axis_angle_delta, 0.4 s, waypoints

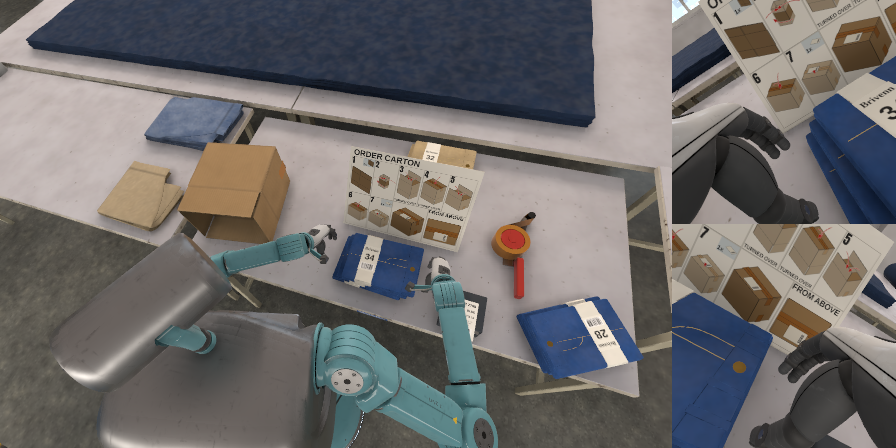R 356 -444 854, 7 20 -98, 93 -36 0, 64, tips 15 7 124, 21 86 125, 4 86 125. L 453 -128 855, -4 -21 -98, -98 22 0, 64, tips 15 -7 124, 22 -86 126, 4 -86 125. Base. Camera -13 -290 1850, 48 13 -87, 7 -99 -11

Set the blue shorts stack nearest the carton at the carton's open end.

right position: 0.1 0.1 -1.7; gripper: 6.5; thumb: 0.0 0.0 0.0; index: 0.0 0.0 0.0; middle: 0.0 0.0 0.0
left position: 0.0 -0.1 -1.7; gripper: 6.3; thumb: 0.0 0.0 0.0; index: 0.1 0.0 0.0; middle: 0.0 0.0 0.0
base: 0.0 0.0 0.0
